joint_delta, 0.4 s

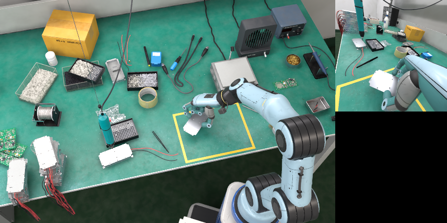R joints -31 -28 47 115 60 47 -80, 484 327 50, -35 11 -93, 26 97 2, 33, tips 21 21 133, 19 91 133, 7 53 75, -12 51 67, -26 50 61. Camera -301 192 1438, 49 16 -86, 30 -95 -1

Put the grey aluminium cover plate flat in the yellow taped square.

R607443535566516489447485t500514496i502487496m500500501r500500499l501499500
